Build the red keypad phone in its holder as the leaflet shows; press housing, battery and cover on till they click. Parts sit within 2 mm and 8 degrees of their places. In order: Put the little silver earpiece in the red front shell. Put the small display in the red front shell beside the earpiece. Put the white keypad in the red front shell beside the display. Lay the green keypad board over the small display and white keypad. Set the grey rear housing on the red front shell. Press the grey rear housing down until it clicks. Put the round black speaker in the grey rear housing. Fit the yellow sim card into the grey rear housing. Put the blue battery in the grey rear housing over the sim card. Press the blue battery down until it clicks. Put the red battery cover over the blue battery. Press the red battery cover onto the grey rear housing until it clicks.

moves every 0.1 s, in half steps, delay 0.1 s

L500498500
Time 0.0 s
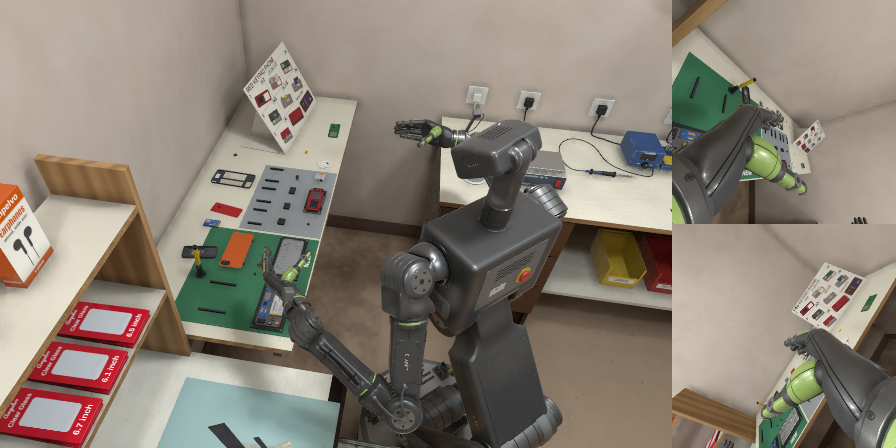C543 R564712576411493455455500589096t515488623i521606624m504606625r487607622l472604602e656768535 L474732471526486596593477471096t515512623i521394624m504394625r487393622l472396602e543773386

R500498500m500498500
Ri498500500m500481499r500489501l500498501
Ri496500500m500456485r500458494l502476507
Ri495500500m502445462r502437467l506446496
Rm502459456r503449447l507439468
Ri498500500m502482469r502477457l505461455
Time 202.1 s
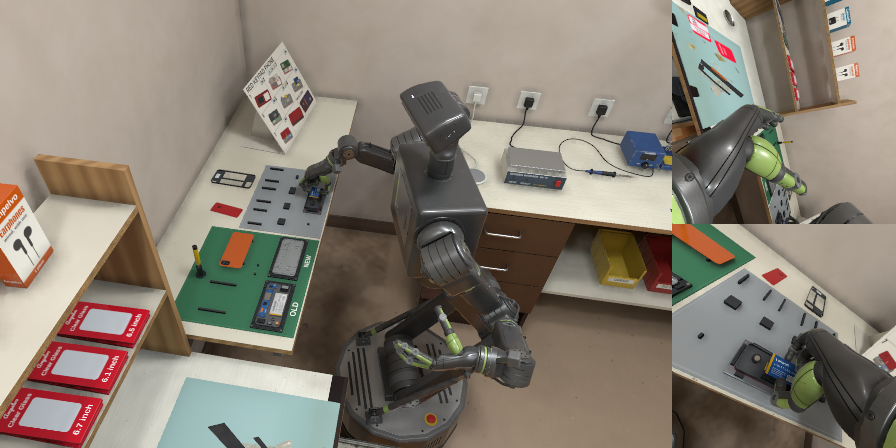C543 R491787592498599490402500520018t517524607i517568608m506545563r490543556l478542551e585767598 L550726410439473574579468553096t515512623i521394624m504394625r487393622l472396602e615771451

R500504502500502500500
R502508504
R502508502500502500500
hold
R498500498
hold
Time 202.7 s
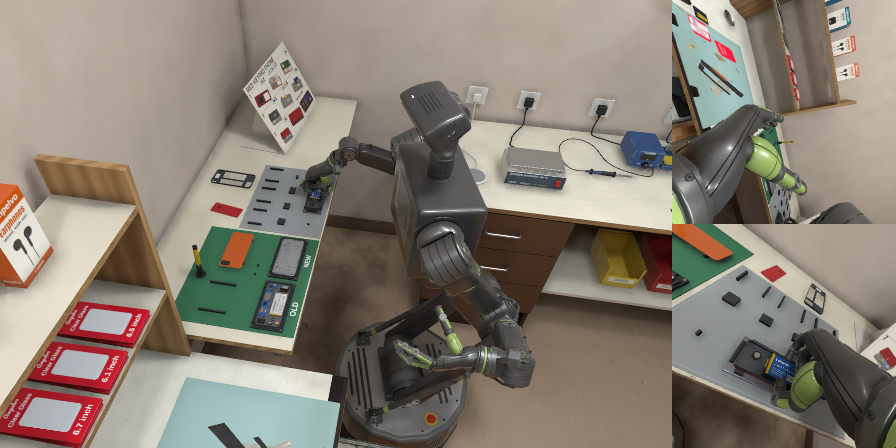C543 R492789593498599489402500522018t517524607i517568608m506545563r490543556l478542551e587767597 L550726410439473574579468553096t515512623i521394624m504394625r487393622l472396602e615771451

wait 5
R498500500498500496500
R498502500498500492500
R498502498
R498502498
hold
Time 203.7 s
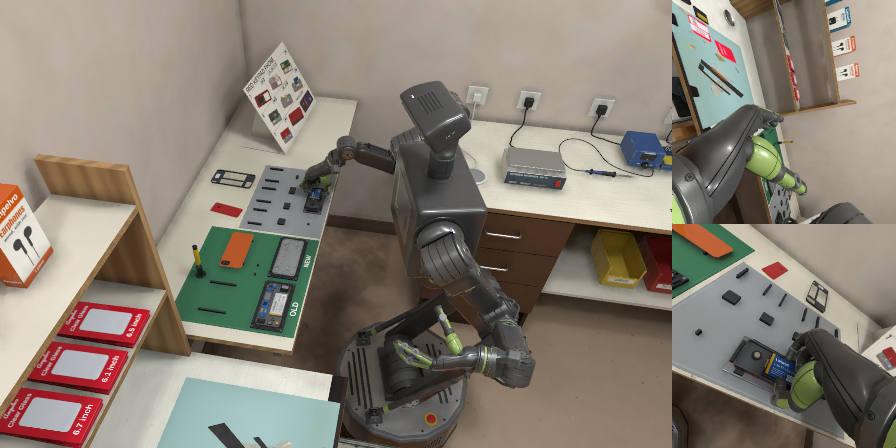C543 R491789593501599489402503522018t517524607i517568608m506545563r490543556l478542551e585767598 L550726410439473574579468553096t515512623i521394624m504394625r487393622l472396602e615771451

hold
hold
R498500498
R498498498
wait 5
R498496498500498500500
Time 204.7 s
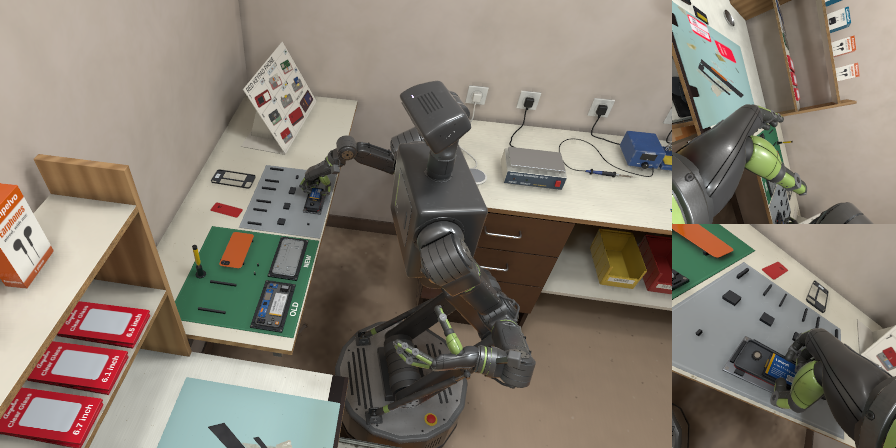C543 R491789593501599489402503522018t517524607i517568608m506545563r490543556l478542551e585767599 L550726410439473574579468553096t515512623i521394624m504394625r487393622l472396602e615771451

R498496498500498502500
hold
R500500498
hold
R498500500
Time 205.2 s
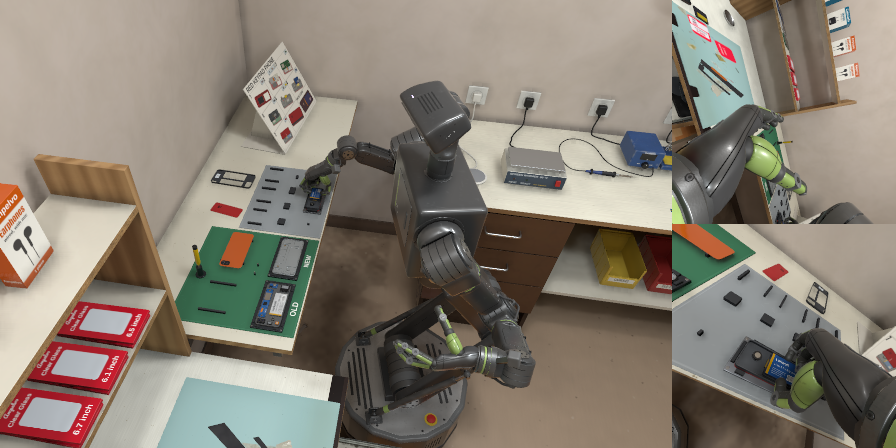C543 R492789593500599489402502521018t517524607i517568608m506545563r490543556l478542551e585767598 L550726410439473574579468553096t515512623i521394624m504394625r487393622l472396602e615771451

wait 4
Rt499506497i501493497
Rt500502499i501498499
Rt500499500i500501500
Rt500496500i500503500
Ri499503500
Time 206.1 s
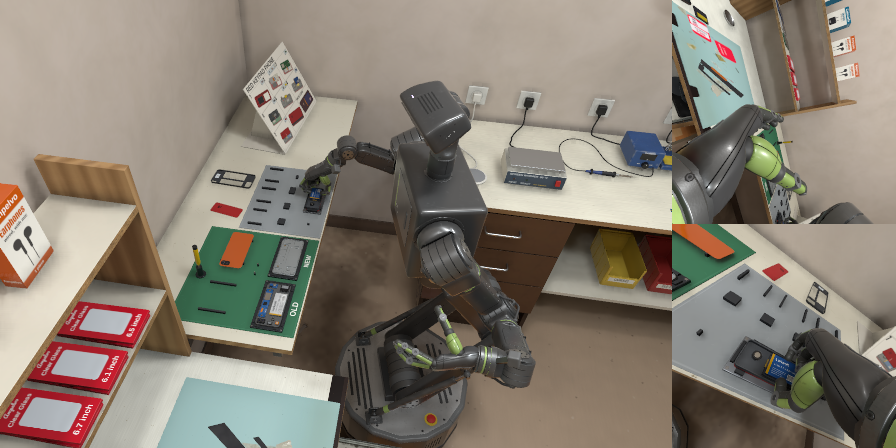C543 R491789593500599489402502521018t517524607i517569608m506545563r490543556l478542551e585767598 L550726410439473574579468553096t515512623i521394624m504394625r487393622l472396602e615771451

Rt500499500i499503500m500499502r500499502l500499501
R498500498m500499506r500497503l500498504
Rr500497504l501497504
Rm500500506r500499506l501499505
Rm500500505
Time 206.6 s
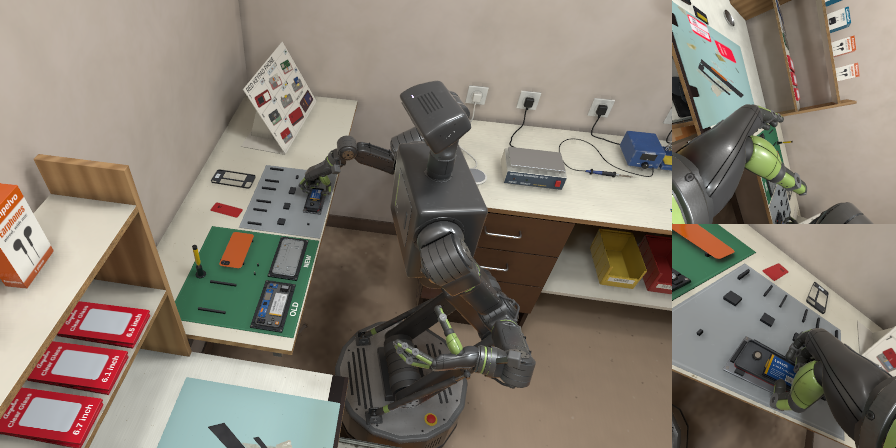C543 R491789593500599489402502521022t517521607i516572608m506544568r490540559l478540554e585767598 L550726410439473574579468553096t515512623i521394624m504394625r487393622l472396602e615771451

Rm500500504l500500503
Rr500500502
R498500498504500500500
R498500498506498500500
R500500498510498498500i500500499
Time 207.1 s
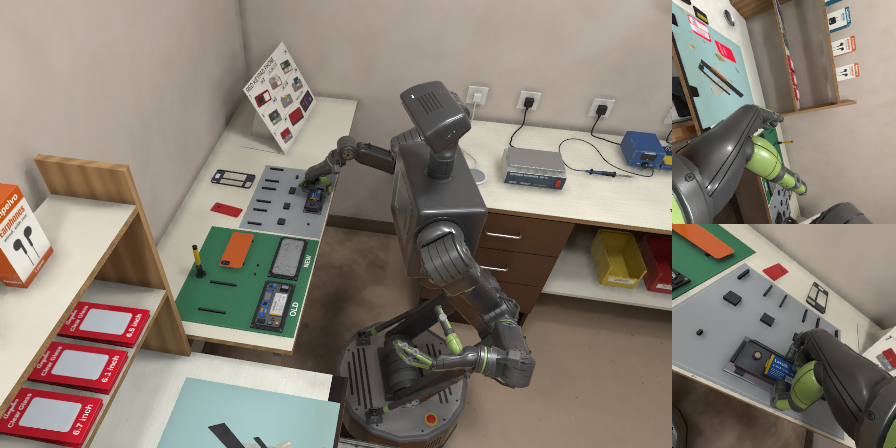C543 R491789593500599490402502521021t517522607i517572608m506544573r490540564l478539558e585767598 L550726410439473574579468553096t515512623i521394624m504394625r487393622l472396602e615771451

R500500498516498498500
R498500500514498500500
Rm500500501r500500501l501500501
R498498498502500500500
R498498498
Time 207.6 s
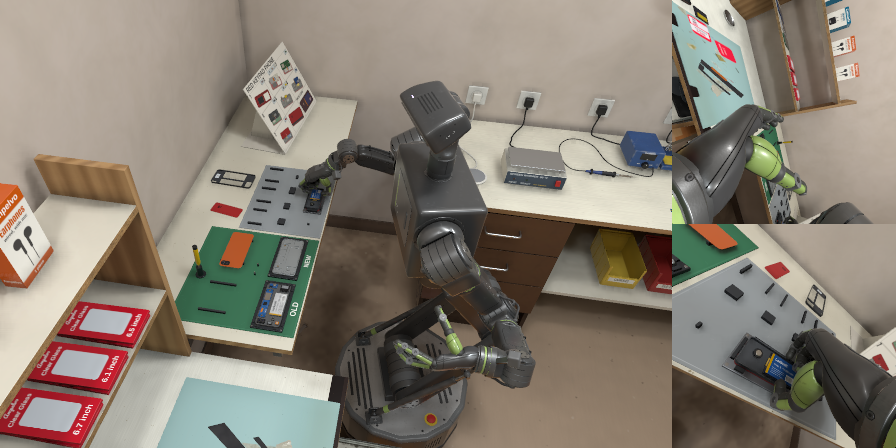C543 R492789593500600499402500519021t517522607i517572607m506544573r490540565l478539558e585767599 L550726410439473574579468553096t515512623i521394624m504394625r487393622l472396602e615771451

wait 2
Rl500500501
Rt501506499i501494500m500500501
Rt500506500i500498500
Rt500503499i500497499m500500499r500500499l500500499
Rt500498500i501496501m501500500r500500501l500499500
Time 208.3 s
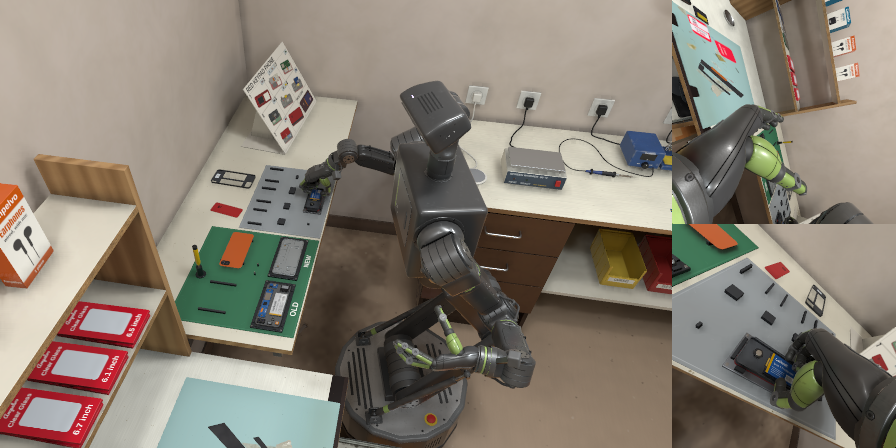C543 R492789593500600500402500519017t517524607i517569607m506544574r490540566l479539560e585767599 L550726410439473574579468553096t515512623i521394624m504394625r487393622l472396602e615771451

Rm500500501l500499500
R498500500i501496501m500500501l500500501
R500502500t500501500i500499500
R500506500t500505499i500497499m500500498r500500499l500501499
R498512500t500508498i500494497m500500497r500500497l501500497
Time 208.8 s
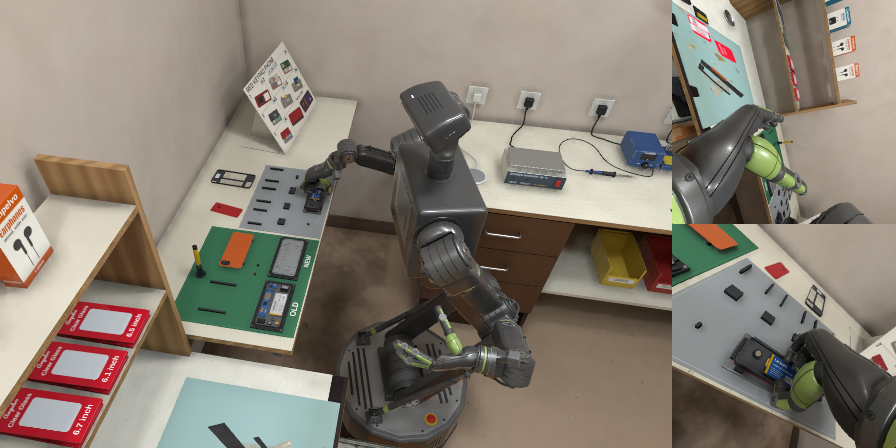C543 R491789593500600500402500519016t517523607i518565608m506544575r490540566l479539560e585767599 L550726410439473574579468553096t515512623i521394624m504394625r487393622l472396602e615771451

R498516500t501509498i501493497m500500497l501500497
R500518500i501494498m500500497r500500497l501501497
R500520500t501506500m500500497r500500497l501500497
R498522498i500496500m500500497l500500498
Rt501505501m500500497r500500497l500500498
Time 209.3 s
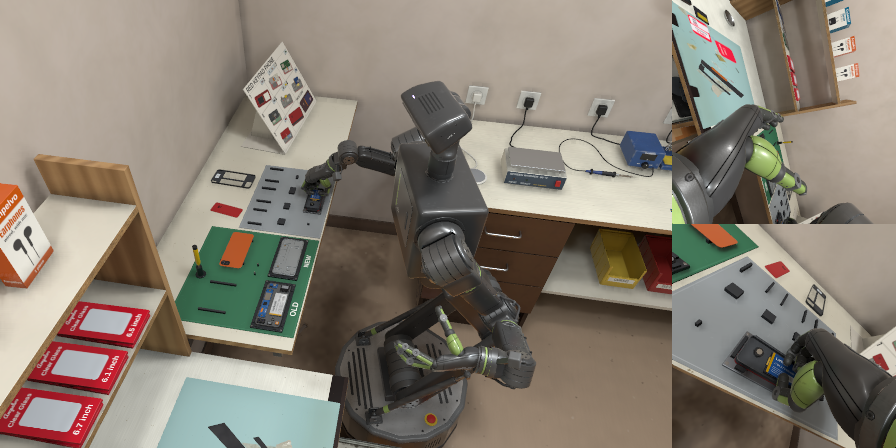C543 R492790593499600500402499519005t517531603i519558604m506544570r490540562l479540556e586767598 L550726410439473574579468553096t515512623i521394624m504394625r487393622l472396602e615771451

R498520500500500496500t501504501m500500497l500500498
Ri500499502m500500497r500500497l500501498
Rt501500502i500501503m500500497l500501498
R502520498i499503504r499501498
Rt500497503m500501499l500501499
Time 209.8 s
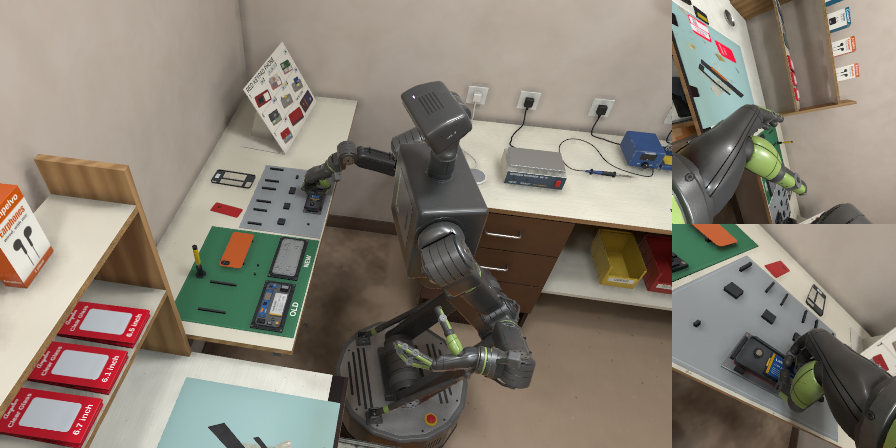C543 R491790593499600500402499520000t517537602i520555603m507544565r491540558l479540553e585767598 L550726410439473574579468553096t515512623i521394624m504394625r487393622l472396602e614771451

R502520498i499504504m500501501r499502500l500501500
Rt500496503m500500502r500501501l500500501
R502514498t500496504i498505505r500500502
R502508498t500495504i498507505m500500502r500498503l501497503
R502504498t500494504i498508505m500500507r500499506l500499504
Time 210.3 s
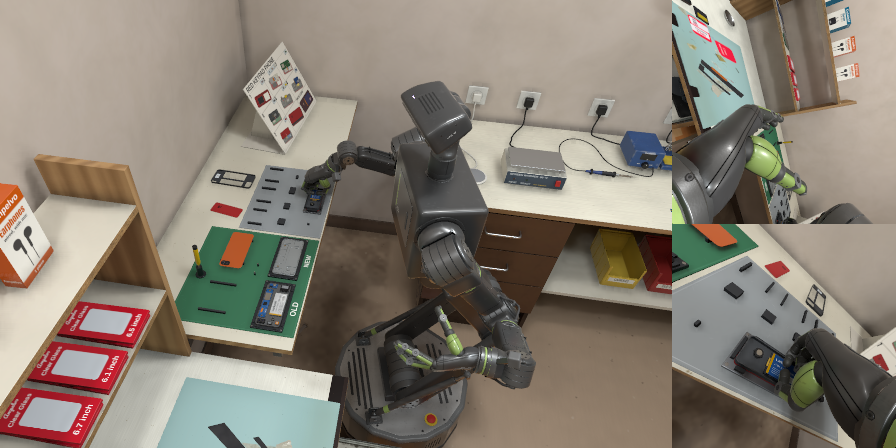C543 R491790593500600500402500520000t517537603i519556603m507544566r490541559l478541553e585767598 L550726410439473574579468553096t515512623i521394624m504394625r487393622l472396602e615771451

R500500500t500494503i498509504
R500498500t500494503i498508504r500500504l500500502
R500498500t501495502i499507503m500500502l501500502
R498496500t500496502m500500502r500500502
R498492500i499504502l500500502
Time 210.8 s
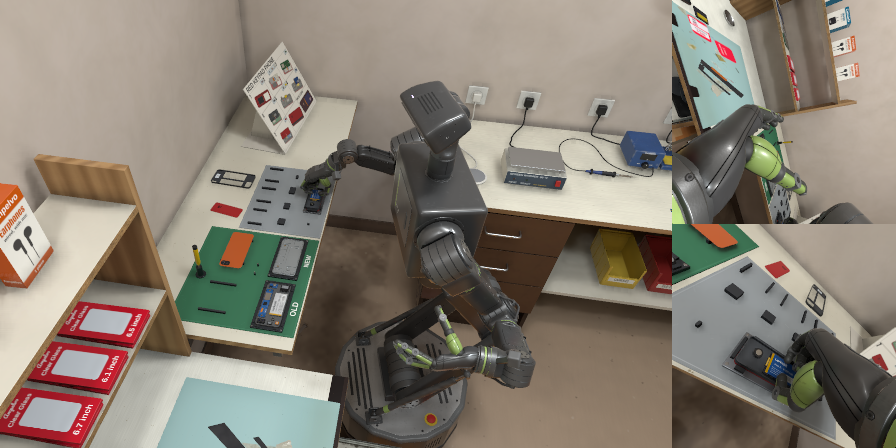C543 R492789593501600500402501519010t518529607i518564608m507544573r490540565l479539558e585767599 L550726410439473574579468553096t515512623i521394624m504394625r487393622l472396602e615771451

R500480508t500500499i500501501
R502470516t500505498i501495498m500500499r500500499
R503476520t501508497i502491496m500500497r500500497l501500497
R503488518t500501500i500498499m499500500r500500499l501500500
R502494514m500500501r500500501
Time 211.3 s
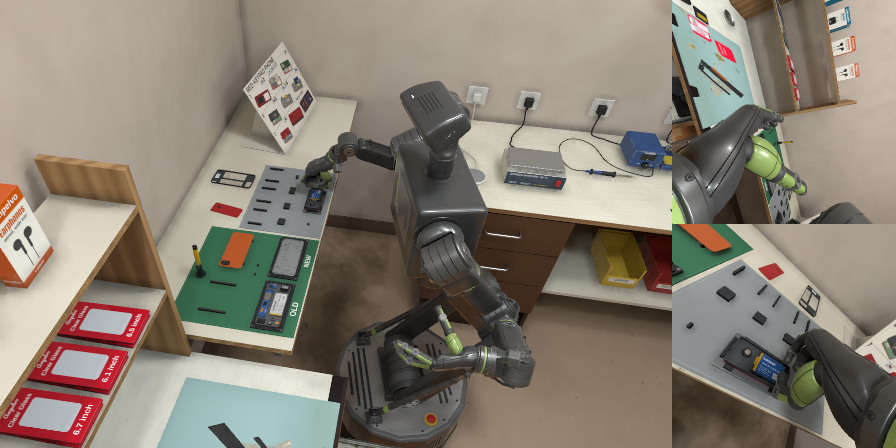C543 R492784597501600500402501520004t518533605i519561606m507544572r490540564l479539558e585765601 L550726410439473574579468553096t515512623i521394624m504394625r487393622l472396602e615771451

R500498508m500500502
Rl500500501
hold
hold
R494498498500504500500t499489501i499512500
R486498496500508500500t497486501i498514500
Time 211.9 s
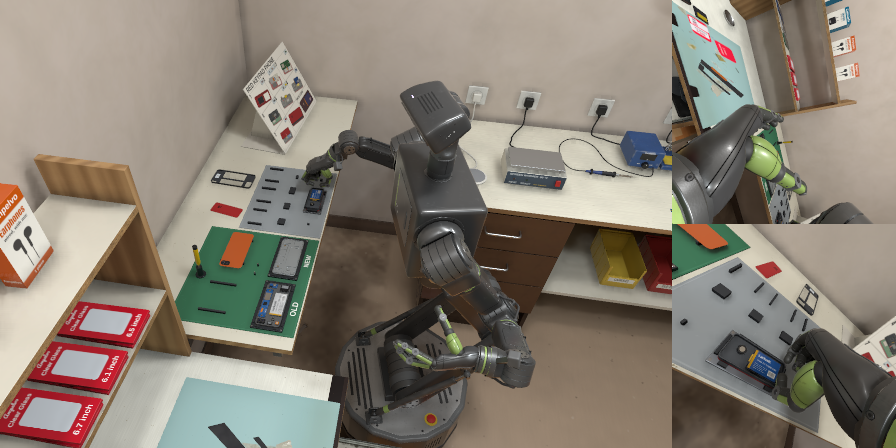C543 R493784599501600500402501520009t518530606i518564607m506544574r490540566l479539559e585764602 L550726410439473574579468553096t515512623i521394624m504394625r487393622l472396602e615771451

R472496491502516502500
R458496487502526502500t499495500
R440496482500536504500
R427496480502546506500
R419494478502552506500
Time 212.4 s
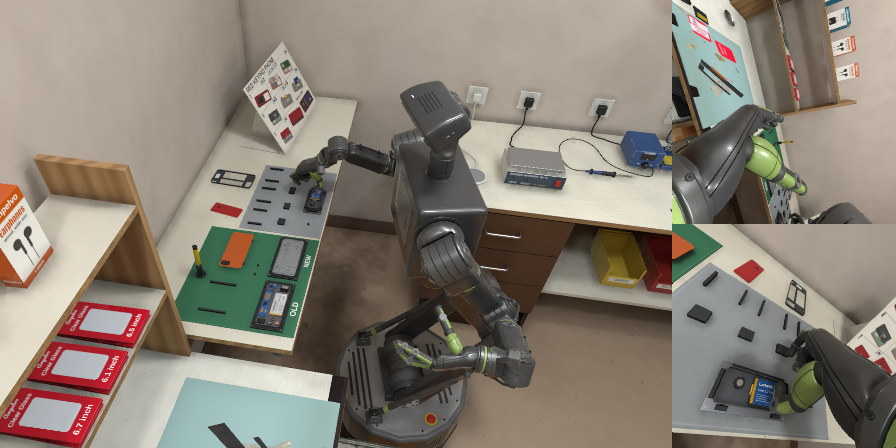C543 R482783596498600501410498543029t515517607i516577608m506544574r490540566l479539559e573768601 L550726410439473574579468553096t515512623i521394624m504394625r487393622l472396602e615771451

R415494476500556508500
R413496475500556508500
R411498475500556508500
R411496475500556510500
R413496475498554510500
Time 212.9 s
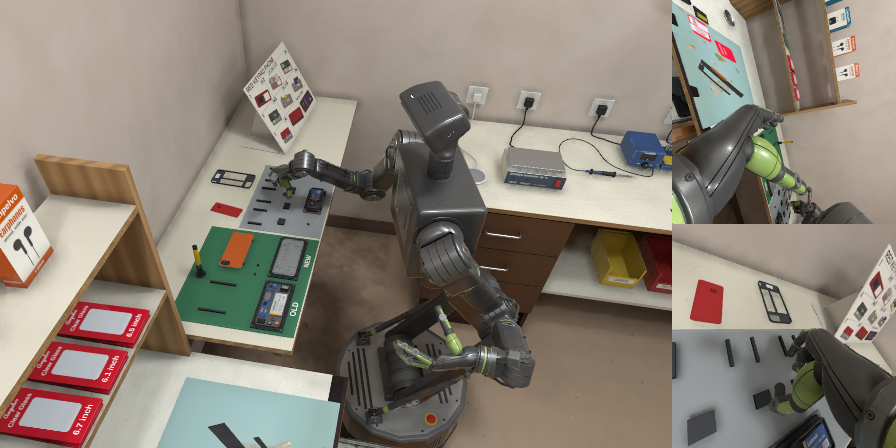C543 R458783589492600503445493583029t516517607i516577608m506544574r490540566l479539559e541775588 L550726410439473574579468553096t515512623i521394624m504394625r487393622l472396602e615771451

R413498475498554510500
R413498475496556510500
R413498475496556510500
R415500478496554510500
R419504480494552510500
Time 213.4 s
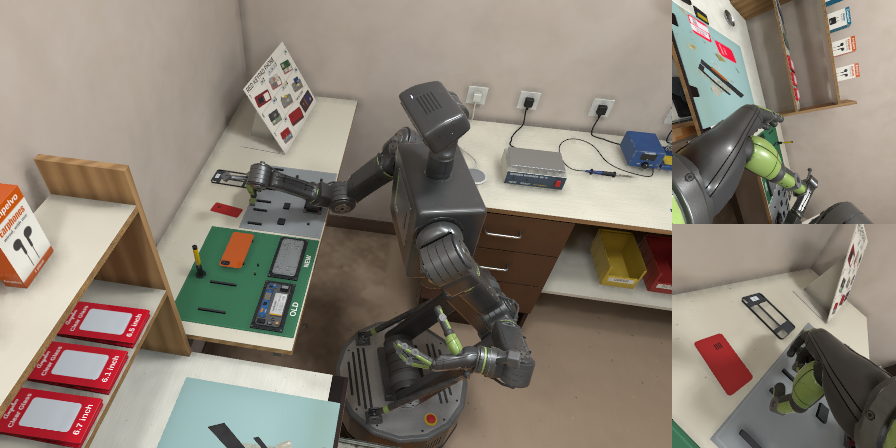C543 R433782582486599506495494600029t516517607i516577608m506544574r490540566l479539559e513769567 L549726410439473574579468553096t515512623i521394624m504394625r487393622l472396602e615771452

R422508482494548510500
R436512484496540508500
R454516487496532506500
R472518493496520506500
R486518498498510504500
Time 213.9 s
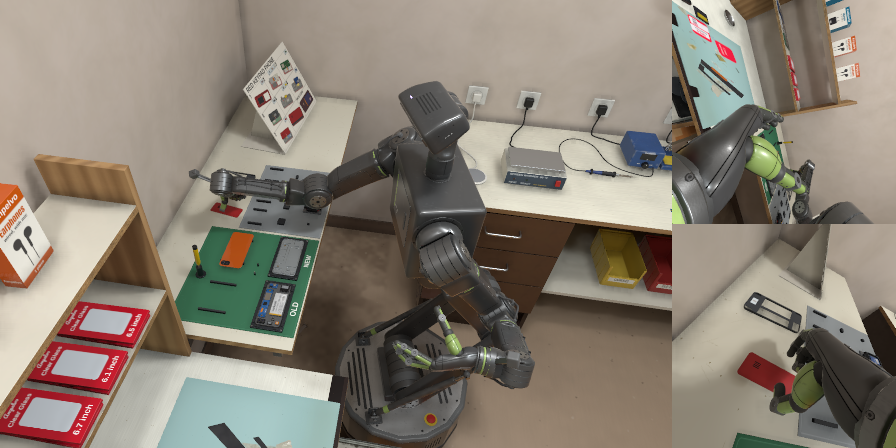C543 R416786577481598508533499594029t516517607i516577608m506544574r490540566l479539559e493750552 L549726410439473574579468553096t515512623i521394624m504394625r487393622l472396602e615771452

R496514500
R500508500
R502504502
hold
hold
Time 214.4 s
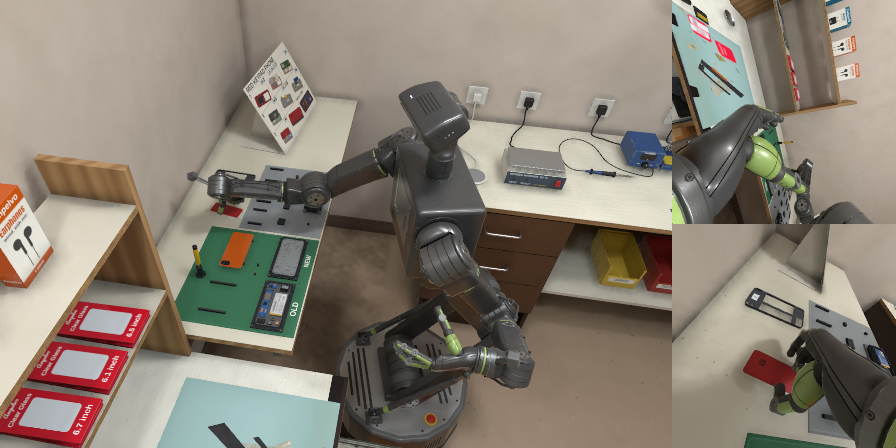C543 R415788576480598508536500593029t516517607i516577608m506544574r490540566l479539559e491747551 L549726410439473574579468553096t515512623i521394624m504394625r487393622l472396602e615771451

hold
R500500500
R500502500
R500512500
R502522502
R500526502
R498522504
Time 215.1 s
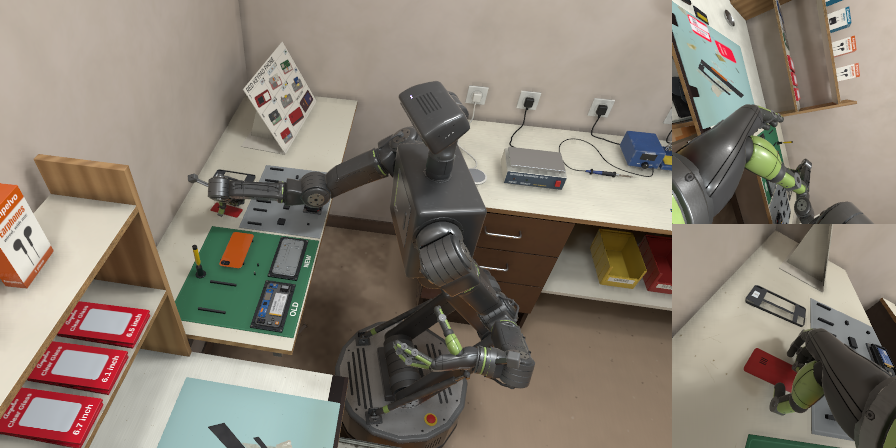C543 R415791577481598508536500593029t516517607i516577608m506544574r490540566l479539559e492747551 L549726410439473574579468553096t515512623i521394624m504394625r487393622l472396602e615771451

R496514502
R498506502
R500502500
Rt500499500
hold
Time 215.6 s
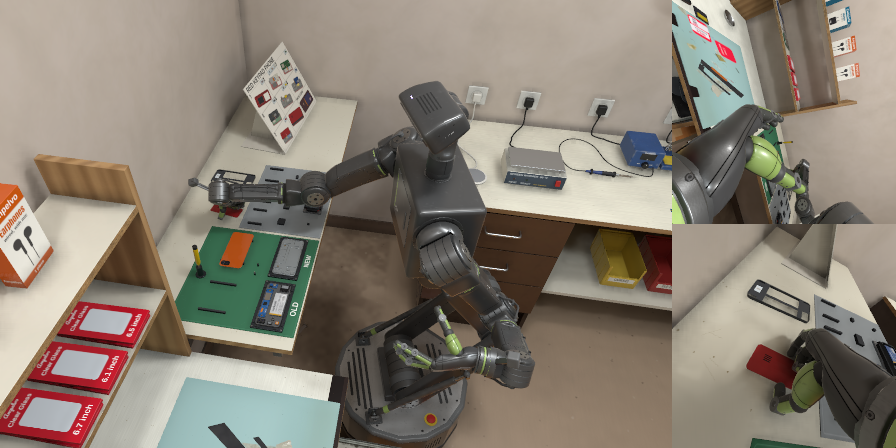C543 R414795577480598508536500593029t516517607i516577608m506544574r490540566l479539559e491746551 L549726410439473574579468553096t515512623i521394624m504394625r487393622l472396602e615771451

hold
Rt501506499i501495500
Rt501505499
Rt501505500i501495500
Rt500501500i500498500
Rt500503499i500496499m500500498r500500498l500500499
Rm500500497r500500497l500500497
Rt500504499i500496499m500500497
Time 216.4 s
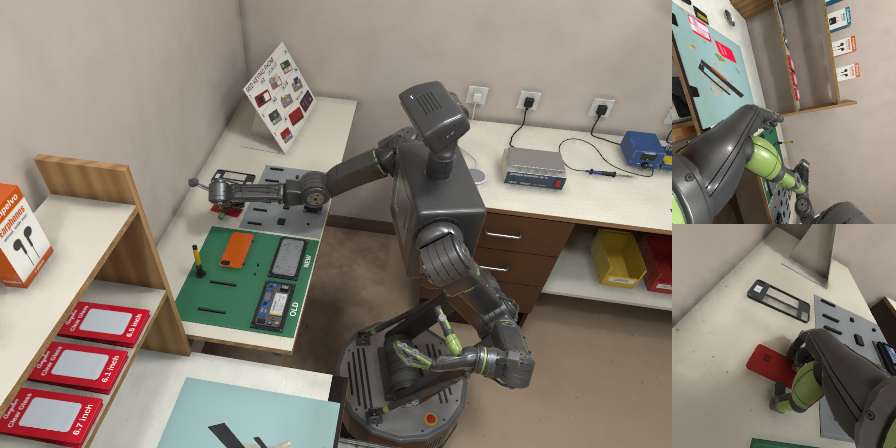C543 R414795577481598508536500593026t516519607i516575608m506544573r490540565l479539559e491746551 L549726410439473574579468553096t515512623i521394624m504394625r487393622l472396602e615771451

Rm500500497r500500497
Rm500500497l500501498
hold
hold
R500492500
R504482500r500501499
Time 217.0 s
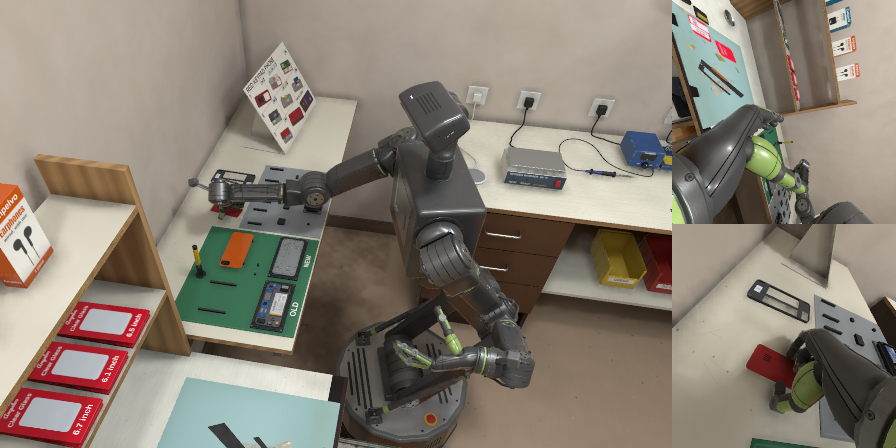C543 R414795577481598508536500593026t516519607i516575608m506544569r490540562l478540555e491746551 L549726410439473574579468553096t515512623i521394624m504394625r487393622l472396602e615771451

R510464502500494500500
R520454505500488498500
R538458507500476496500e539554529
R556468510502464494500
R570478512502456492500
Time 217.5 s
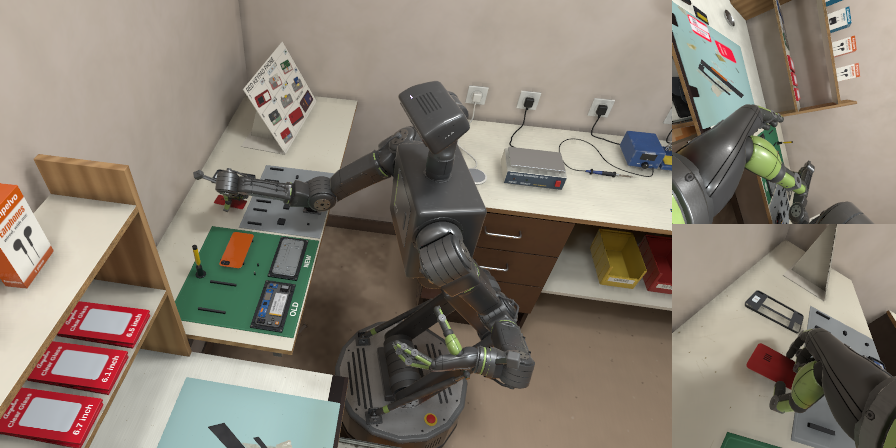C543 R420785578481598505523499597026t516519607i516575608m506544569r490541561l478540555e496754554 L549726410439473574579468553096t515512623i521394624m504394625r487393622l472396602e615770451

R580484512500448492500
R588490513500442494500
R590496515500442496500
R590498515498442496500e598542571
R588498513498440496500
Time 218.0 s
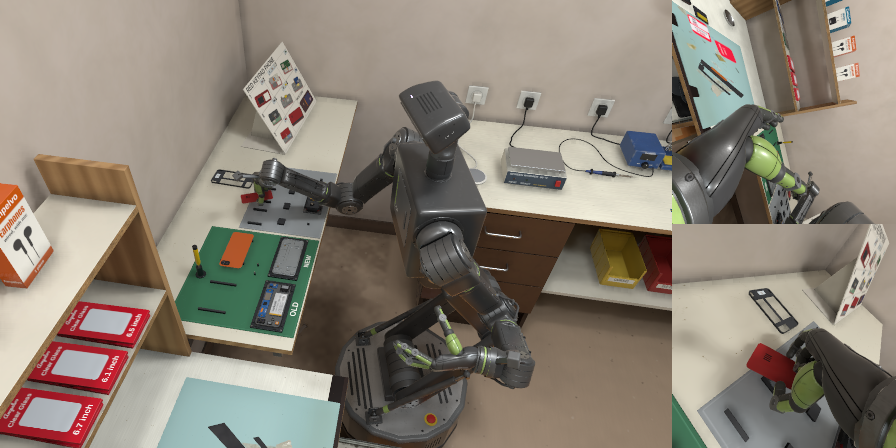C543 R444783582486599497471499596026t516519607i516575608m506544569r490541561l478540555e519773570 L549726410439473574579468553096t515512623i521394624m504394625r487393622l472396602e615770452

R588498513498440498500
R588498515496442500500
R588500515496442500500
R586500513496440500500
R584502512494442502500
